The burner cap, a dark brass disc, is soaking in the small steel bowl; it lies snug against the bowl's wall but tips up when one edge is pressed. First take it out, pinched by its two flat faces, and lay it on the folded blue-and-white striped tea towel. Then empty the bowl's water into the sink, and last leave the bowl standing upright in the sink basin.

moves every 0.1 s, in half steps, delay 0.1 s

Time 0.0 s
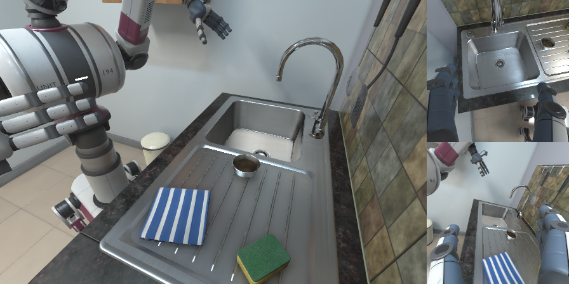C536 R438540328558507581577462449126t500425645i523574647m500574647r477574647e329514290 L502533482558573464440508420126t500576645i523426647m500426647r477426647e458478425

hold
Ri500503499r500503499
Ri500511495r500511495
Ri500517491r500517491
Ri500519489r500519489
Ri500514491r500514491
Ri500512491r500512491
Ri500509493r500509493
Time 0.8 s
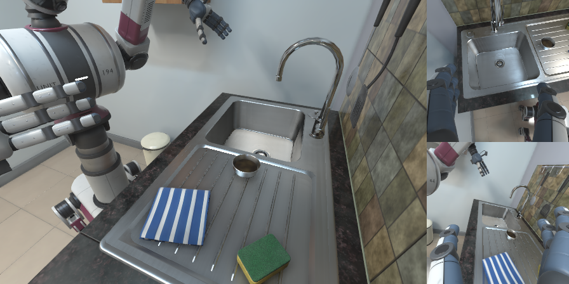C536 R438540328558507581577462449126t500425645i523593637m500574647r477593637e329514290 L502533482558573464440508420126t500576645i523426647m500426647r477426647e458478425

hold
Ri500504497r500504497
Le484490504
Le461474511
Le447464519
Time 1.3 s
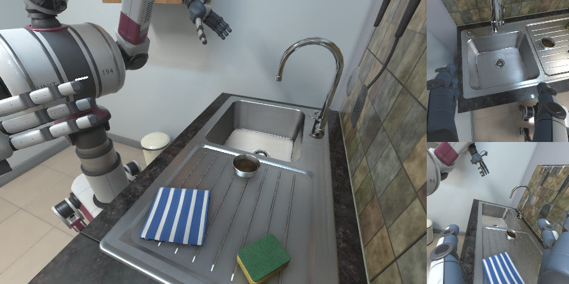C536 R438540328558507581577462449126t500424645i523603629m500574647r477603629e329514290 L502533482558573464440508420126t500576645i523426647m500426647r477426647e457477425

Le441464521
R504502500t500505500m500495500 L501502497e444470522
R522510500500504504500 L507514483502508504500e460480514
R541518501499508507500 L511528465504516507500e488496499
R565528504499510512500t500504500m500496500 L519544445505524509500
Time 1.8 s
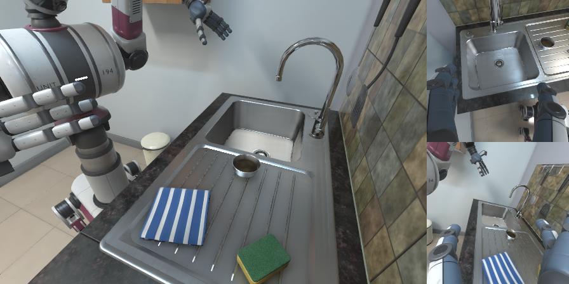C536 R439540328558507581577462449126t500427645i523603629m500571647r477603629e331513290 L503534481558573463439508421126t500576645i523426647m500426647r477426647e444469431

R584538506498514514500t500504500m500496500 L526556428506530511500
R590542509499516516500m500496500 L528562420506532512500
R589542515499516516500m500501500 L527562418506532511500
R586544518499516516500t500506502i500498502m500489502r500498502 L527560416505528509500
R585546521498516514500t500501500i500499500m500499500r500499500 L528558416502526508500
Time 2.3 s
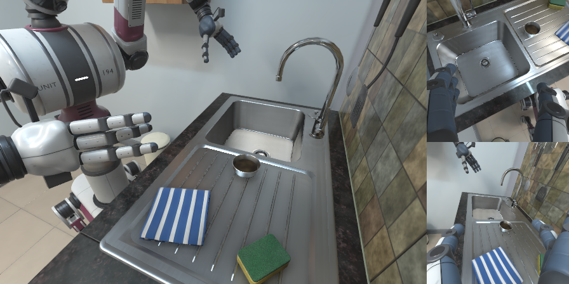C536 R461550330565516574575472440114t500433645i523603629m500565647r477603629e349511290 L509549462538580454419504441126t500576645i523426647m500426647r477426647e450475423

R585548526498516514500t500506502i500499501m500488502r500499501 L529554413501520506500
R583548529499516516500t500515502i500496503m500477501r500496503 L531552412497516504500
R580548533499516516500t500502500i500502498m500497500r500502498 L530548410493508499500
R577550536498516517500t500496498m500511498 L531542407491500496500e493516477
R573552541498516517500 L532538405489492492500e478490498
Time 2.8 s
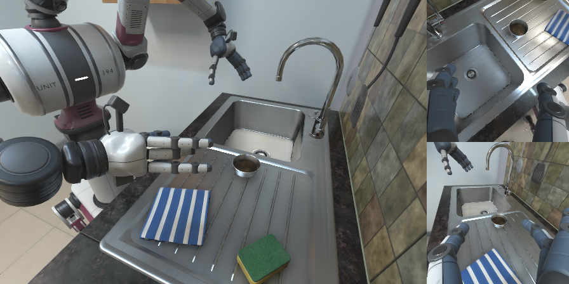C536 R484563337571527565570482431086t500443648i523599632m500546649r477599632e371513294 L516564438525582448410500455126t500576645i523426647m500426647r477426647e454484412

R570552545498516514500 L532532405486484489500e476476515
R568554548498518514500i500501499r500501499 L533528406483478489500e476474519
R567556551498518517500 L533526404485472488500e478478518
R563556553498518519500 L534524406487468489500e481482512
R559554557498518517500 L533522411490466494500e488488506
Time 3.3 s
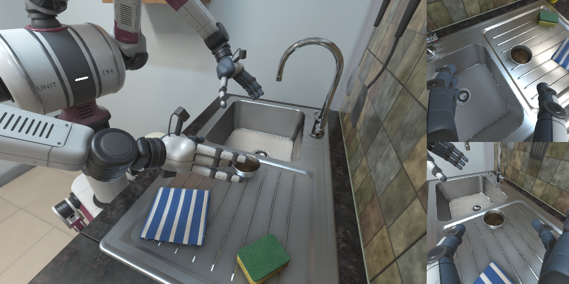C536 R503578349575539554561491422110t500435645i523602629m500564647r477602629e391518303 L525573412540573444418501443126t500576645i523426647m500426647r477426647e449480414

R553558563498518517500 L530526419499466503500e496494505
R546556559499516516500 L528528429506470511500e506496512
R530538541499512512500 L521522453508480512500e520492526
R515522524499508507500 L513514477508490512500e529488539
R509510513500506504500 L504524491512494514500e564480589
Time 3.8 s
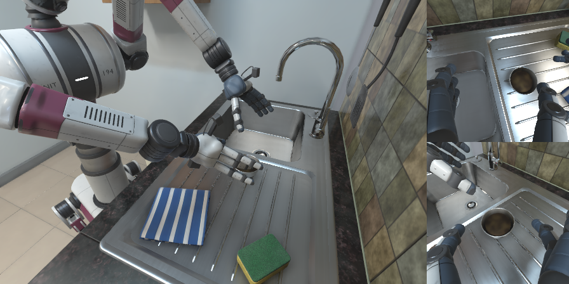C536 R515593363575550543551499414111t500435645i523602629m500564647r477602629e407523315 L533581393550575457436499423126t500576645i523426647m500426647r477426647e449478417

R509512513500504504500 L503526492512494514500e609484658
R509512513499502503500 L517506485509496509500e632512698
R505506509 L521498484512496514500e628554673
L513510486519496524500
L508524489523498531500
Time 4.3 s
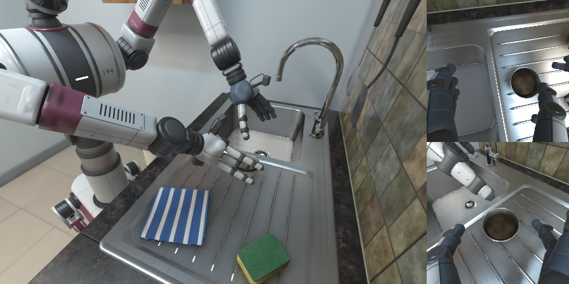C536 R517595367575553541548500412111t500435645i523602629m500564647r477602629e409524318 L536584389543584468440500420126t500576645i523426647m500426647r477426647e476481454

R501500497 L509526491523498531500
L509524495523498531500
L507524496522500529500
L506524495522500529500
R500500500 L506522495521500527500
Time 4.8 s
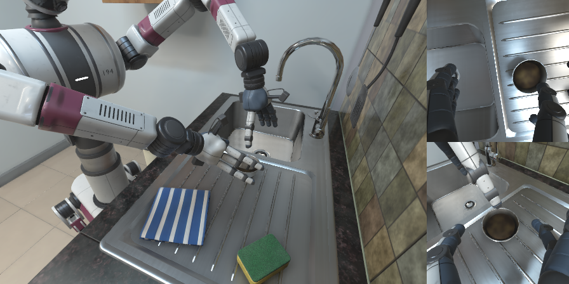C536 R517595367575553541548500412111t500435645i523602629m500564647r477602629e410524318 L537590388520597486441500419126t500576645i523426647m500426647r477426647e490497455

L505518497516500521500
L504512498511502512500
L502504499505502506500
hold
hold
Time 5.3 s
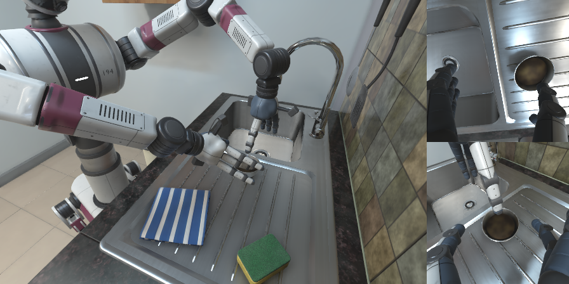C536 R517595367575553541548500412111t500435645i523602629m500564647r477602629e410524318 L538594387500600500440500420126t500576645i523426647m500426647r477426647e494506446

R509516504t500503500m500499500 L496510500e503504505
R518532509t500505500m500496500 L489516497502500499500e502504499
R523540513 L487520496504500498500e501504493
R522536511m500496500 L488520495503500496500e498500488
R522534511t500502500m500496500 L487520496503500496500e496498488
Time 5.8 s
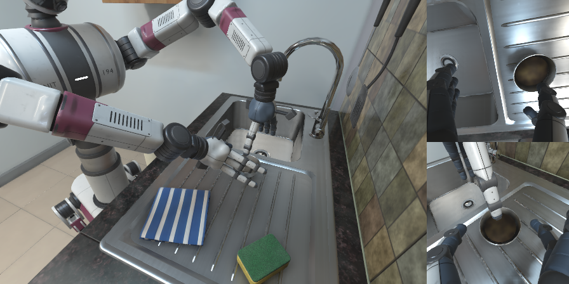C536 R520600368574553541548500412105t500438645i523602629m500561647r477602629e413529321 L537597386501600501440501420126t500576645i523426647m500426647r477426647e495506445

R521532510t500502500 L487518496
R518530509t500500501 L488518495504500498500
R515524508t500510501i500497503m500483501r500497503 L488518495
R509512504t500501500i500500501m500498500r500500501
R504504503t500512500i500497503m500482500r500497503 L497504499
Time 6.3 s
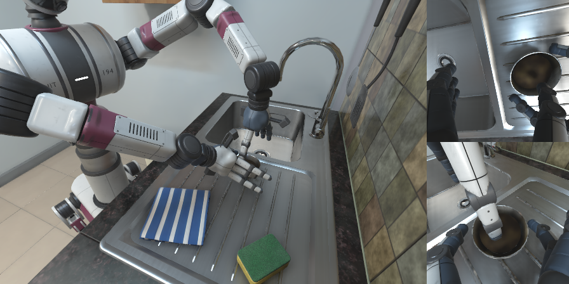C536 R525608371574553541548500412099t500440646i523602629m500557647r477602629e417536326 L534602385503600504440505420126t500576645i523426647m500426647r477426647e494506442

Rt500498499i500501499m500506499r500501499
Rt500500499m500500499
Rt500500499m500495499
Rt500513500i500499501m500474497r500499501
Rt500526498i500496503m500459491r500496503
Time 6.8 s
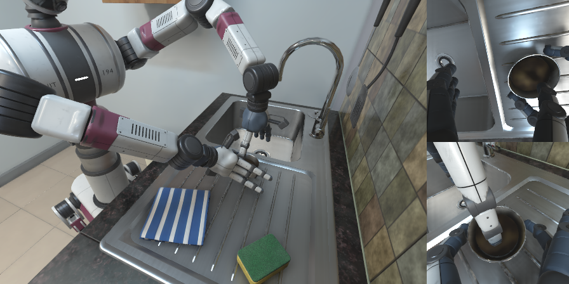C536 R526609371575553541548500412086t500445645i523601631m500549647r477601631e418537327 L533603385503600504440505420126t500576645i523426647m500426647r477426647e494507442

Rt500506500i500502498m500495500r500502498
Rt500517500i500500499m500480498r500500499
Rt500527498i500496503m500464492r500496503
Rt500531496i500494505m500457488r500494505
Rt500531496i500494505m500455487r500494505
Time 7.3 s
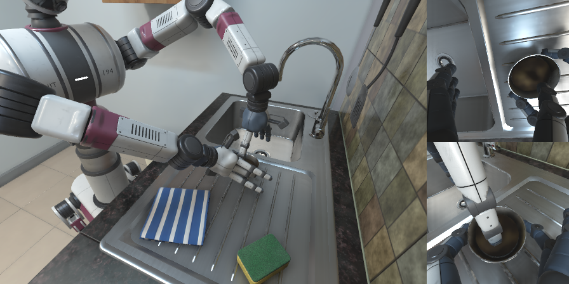C536 R526609371575553541548500412078t500449645i523599632m500544647r477599632e418537327 L533603385503600504440505420126t500576645i523426647m500426647r477426647e494507442

Ri500493505r500493505
Ri500493504m500456487r500493504
Ri500493504r500493504
Ri500493504r500493504
Ri500493504r500493504 L500502500
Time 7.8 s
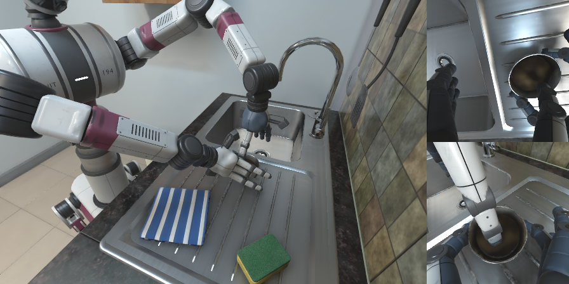C536 R526609371575553541548500412077t500450645i523588639m500545647r477588639e418537327 L533603385503600504440505420126t500576645i523426647m500426647r477426647e494507442

Ri500493504r500493504 L496512500
Ri500493503r500493503 L491524500
L492528502
L498526501
L500526500
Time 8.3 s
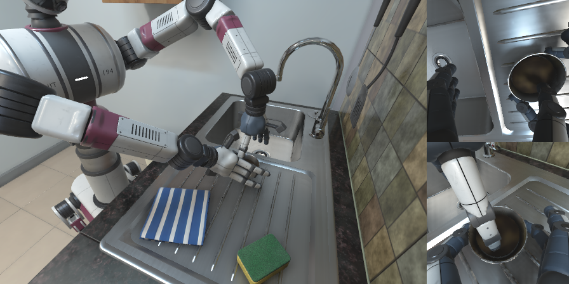C536 R526609371575553541548500412077t500450645i523579644m500545647r477579644e418537327 L532606385503600504441505420126t500576645i523426647m500426647r477426647e494508441

L498532496
L500532491505498497500t500497501
R501500502501500502500 L499532485t500497502
L504530482t500496502
L507530483511498494500
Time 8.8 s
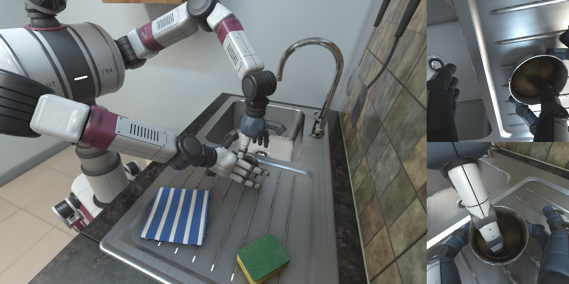C536 R525609370575553540548499412075t500453645i523578645m500546646r477578645e418537327 L532608384501600499440500420126t500578643i523426647m500426647r477426647e495510442

Rt500525497 L507528487t500495503
hold
hold
Lt500494503
L504526495
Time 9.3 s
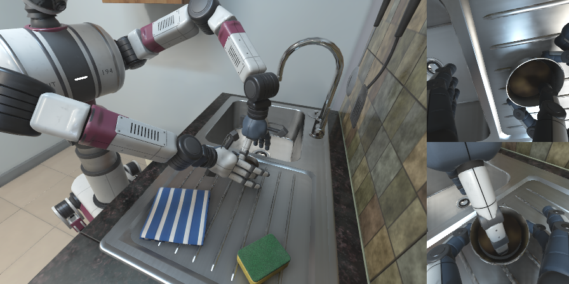C536 R525609370575553541548499412075t500454645i523578645m500547646r477578645e418536327 L532608382500600499439499421126t500578644i523426647m500426647r477426647e496511441

R504500507 L509526491t500493503
R505500509 L515526485e497520459
L521526484t500492503
L524524490
L526522493t500488505
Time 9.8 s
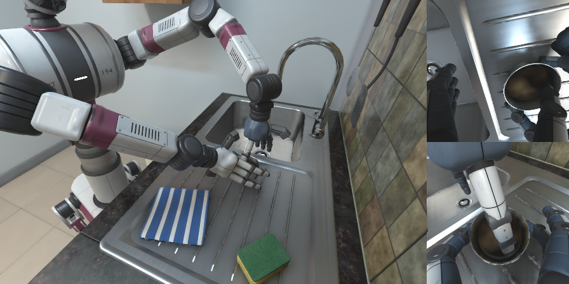C536 R526609370574553541548500412075t500454645i523578645m500547646r477578645e418536328 L534609380499600499438499421126t500581643i523426647m500426647r477426647e496514439

L528520497t500486506
Lt500484507
Rt500521497m500451487 L518520500t500481508
Lt500480509
L513518500t500478509
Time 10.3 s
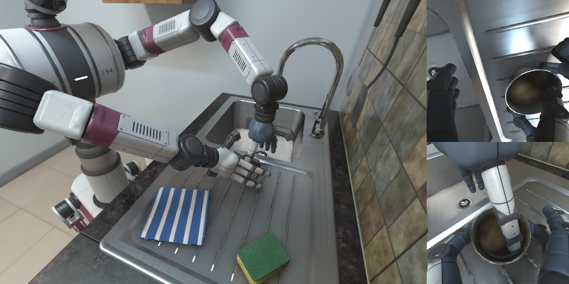C536 R526609370574553541549500413075t500456645i523578645m500550647r477578645e419536328 L537609379499600500437499422126t500583641i523426647m500426647r477426647e497516438

Lt500476510
L520518503t500475510
L529516508t500473510
R497502506 L530520514t500473509
L529520517t500471510
